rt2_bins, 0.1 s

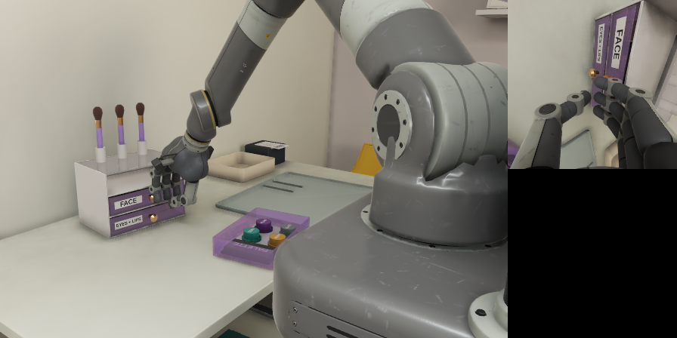R 751 -263 88, 54 -6 -84, 83 -10 54, 4, tips 0 -14 176, 30 11 178, 0 13 178, -30 13 178. Base. Camera -69 484 460, 58 -77 -26, -79 -61 1

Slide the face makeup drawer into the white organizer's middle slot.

0 128 128 128 128 128 128 248 128 128 128 128 128 128 128 128 128 128 128 128 128 128 128
